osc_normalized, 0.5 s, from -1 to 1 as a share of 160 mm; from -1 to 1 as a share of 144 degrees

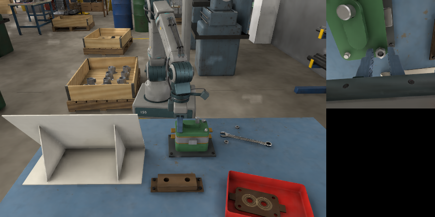R 505 145 125, 0 0 -100, 100 6 0, 24. Base. Camera 1234 164 635, -86 -10 -51, -11 99 -1

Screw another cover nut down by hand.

[0.001, -0.003, -0.002, -0.001, 0.000, 0.384, 1.00, 0.000, 0.000, 0.000]
